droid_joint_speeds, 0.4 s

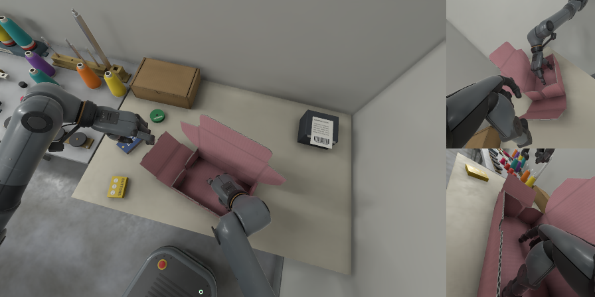R joints 30 29 -49 103 44 -59 -5, 526 21 16, 2 2 -100, 47 88 3, 67, tips 17 -12 121, 28 98 125, 6 44 75, -13 40 67. L joints 5 41 11 117 81 -83 -40, 512 286 155, 14 -19 -97, -49 84 -23, 28, tips 17 -16 108, 27 -76 109, 6 -44 75, -13 -40 66. Torso joints 608. Base. Camera 410 -22 695, 35 16 -92, 51 -86 5

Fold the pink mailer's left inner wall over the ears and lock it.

[0.00, 0.00, 0.00, 0.00, 0.00, 0.00, 0.00, 0.46, 0.000, 0.000, 0.000, 0.000, -0.002, 0.000, 0.000, 0.000, 0.000, 0.000, 0.000, 0.000, -0.18, 0.04, 0.20, 0.04, 0.01, -0.02, 0.05, 0.71, 0.000, 0.000, 0.000, 0.000, 0.000, 0.000, 0.000, 0.000, 0.000, 0.000, 0.000, 0.000, 0.000, 0.000, 0.000, 0.002]
